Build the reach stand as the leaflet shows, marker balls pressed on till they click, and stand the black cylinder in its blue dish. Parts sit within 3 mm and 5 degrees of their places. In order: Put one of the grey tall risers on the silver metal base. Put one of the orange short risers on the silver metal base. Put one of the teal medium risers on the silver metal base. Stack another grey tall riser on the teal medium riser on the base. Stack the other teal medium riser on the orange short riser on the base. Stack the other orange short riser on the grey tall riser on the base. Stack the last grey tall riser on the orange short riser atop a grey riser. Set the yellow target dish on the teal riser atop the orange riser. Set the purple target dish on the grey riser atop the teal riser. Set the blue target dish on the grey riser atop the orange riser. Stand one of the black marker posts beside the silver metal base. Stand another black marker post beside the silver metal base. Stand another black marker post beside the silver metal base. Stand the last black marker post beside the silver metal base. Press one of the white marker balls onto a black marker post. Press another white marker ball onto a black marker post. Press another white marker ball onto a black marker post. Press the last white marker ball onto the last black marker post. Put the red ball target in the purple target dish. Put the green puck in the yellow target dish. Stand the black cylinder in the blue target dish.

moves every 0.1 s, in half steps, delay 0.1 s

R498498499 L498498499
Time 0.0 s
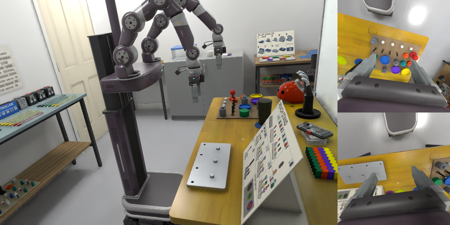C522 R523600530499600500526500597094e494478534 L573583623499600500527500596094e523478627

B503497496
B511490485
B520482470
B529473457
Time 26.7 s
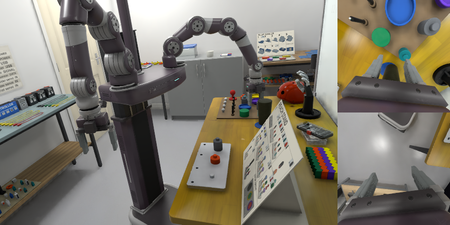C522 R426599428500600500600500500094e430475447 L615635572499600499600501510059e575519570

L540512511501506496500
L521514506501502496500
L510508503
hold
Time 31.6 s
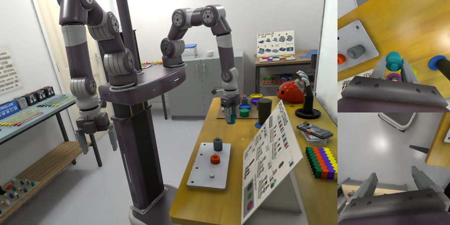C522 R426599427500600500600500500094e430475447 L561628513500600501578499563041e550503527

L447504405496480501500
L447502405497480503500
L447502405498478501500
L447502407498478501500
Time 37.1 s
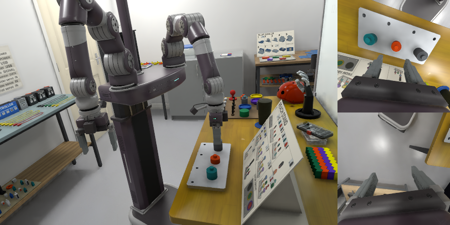C522 R425600427500600500600500500094e430475447 L535624466500600499520501598059e523509502

L547504600502484501500
L547504600502484499500
L547504600502484499500
L547504600502484499500
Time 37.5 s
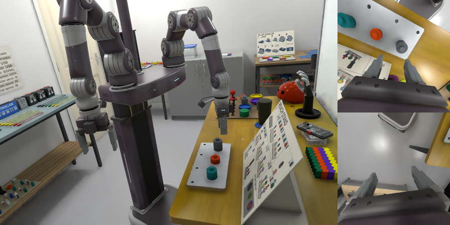C522 R426600428500600500600500500094e430475447 L546625487500600499508501600059e531504510

L547504600501484498500
L549504601500486500500
L548504603502486501500
L547504602502484499500
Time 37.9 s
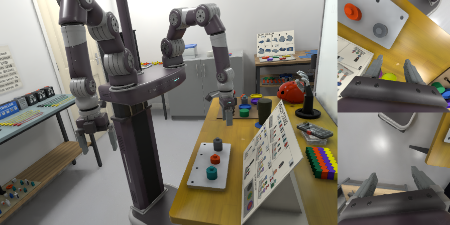C522 R425600427500600500600500500094e430475447 L556626508500600499496501600059e542501521

L547504600502484499500
R499498502 L547504600502484501500
L548504603502484501500
L548504603501486498500
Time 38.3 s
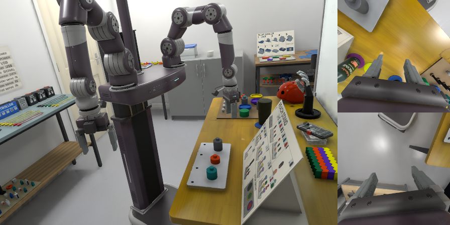C522 R426600427500600500600500500094e430475447 L567627529499600499484500599059e553501535

L547504602501486498500
L547504602502484499500
L547504602502484499500
L547504602502484501500
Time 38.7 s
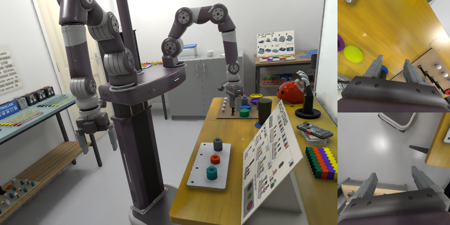C522 R426599428500600500600500500094e430475447 L577628551500600499473501596059e561502553

L549504601502484501500
L547504600502486499500
L547502600502486499500
L547502602502484499500
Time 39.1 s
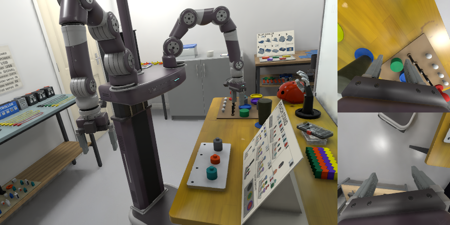C522 R426599428500600500600500500094e430475447 L588629572500600499462501593059e566505570

L547502602502484499500
L547504600502484501500
L546504598502484501500
L546504598502486499500
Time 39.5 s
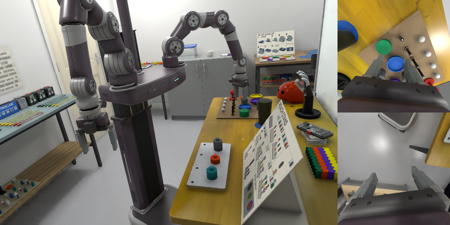C522 R426599428500600500600500500094e430475447 L598630594499600499451500587059e568509585

L547502600502486499500
L547502600502484499500
L544504595502486499500
L536506579501488498500
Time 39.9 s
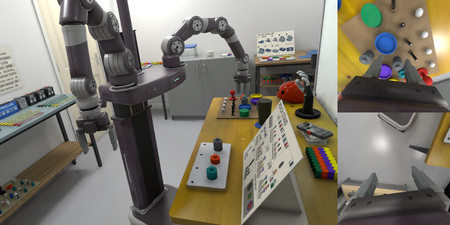C522 R426599428500600500600500500094e430475447 L608631615500600499442500581059e569517597

L527510559501490498500
L517514538
L509514521
hold
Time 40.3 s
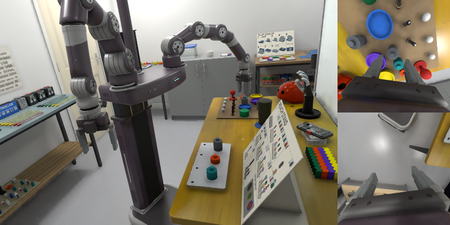C522 R426599428500600500600500500094e430475447 L614634626500600499437501578059e569527604

hold
hold
hold
hold
hold
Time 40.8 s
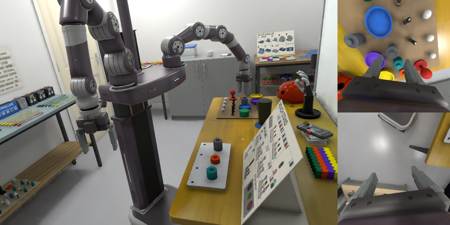C522 R426599428500600500600500500094e430475447 L614634627500600500437500578059e569528604

L499500498
hold
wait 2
L496516491
L495534482
